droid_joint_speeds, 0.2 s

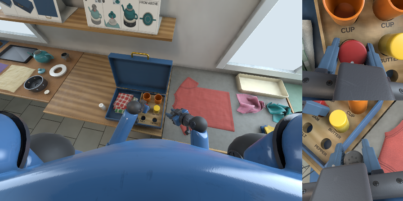R joints 0 -33 143 25 -76 -37, 340 -122 124, 53 42 -74, 62 -78 0, 35. L joints -28 -12 123 0 -83 0, 413 42 59, 42 -21 -88, -46 -89 0, 48. Torso joints 677. Base. Head 0 63. Camera 93 0 783, 45 0 -89, 0 -100 0

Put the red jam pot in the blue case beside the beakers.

[0.00, 0.00, 0.00, 0.00, 0.00, 0.00, 0.67, 0.00, -0.01, -0.06, 0.00, 0.07, 0.00, 0.54, 0.000, 0.000, 0.000, 0.00, 0.00, 0.00]
